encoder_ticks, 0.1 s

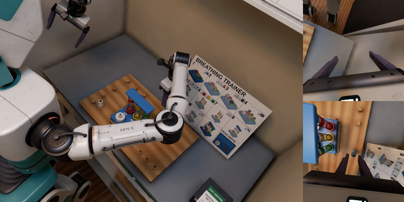R joints 100 48 -99 75 -83 90 -52, 547 -344 138, 0 0 -100, 98 -21 0, 37. L joints 139 8 -137 82 -47 95 -116, 455 194 271, -12 44 -89, -30 84 45, 128. Torso joints 332. Base. Camera -121 -554 993, 57 25 -78, 55 -82 14
3188,2595,919,2897,1106,3075,1459,37,3627,2137,484,2983,1510,3131,723,128,332,0,0,2048

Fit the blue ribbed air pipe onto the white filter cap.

3170,2596,916,2896,1099,3056,1457,37,3627,2137,484,2983,1510,3131,723,128,332,0,0,2048
